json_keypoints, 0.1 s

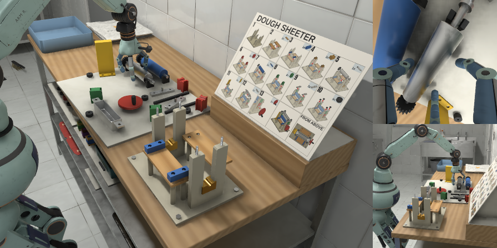R 536 231 44, 9 0 -100, -100 -4 -9, 93, tips 0 -55 147, 47 27 147, -47 27 147. Base. Camera 13 -978 660, 46 69 -56, 84 -54 2
{"arm": {"points": [525.6, 230.8, 163.2, 592.3, 233.3, 48.6, 479.7, 228.6, 38.8], "thumb": [0.0, -54.7, 146.8], "index": [47.1, 27.3, 146.5], "middle": [-47.3, 27.3, 146.6]}, "base": [0.0, 0.0, 0.000]}

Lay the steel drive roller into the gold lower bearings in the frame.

{"arm": {"points": [526.0, 230.8, 162.6, 592.2, 233.3, 47.9, 480.9, 228.7, 38.1], "thumb": [0.0, -52.3, 146.8], "index": [45.2, 26.0, 146.5], "middle": [-45.5, 26.3, 146.6]}}
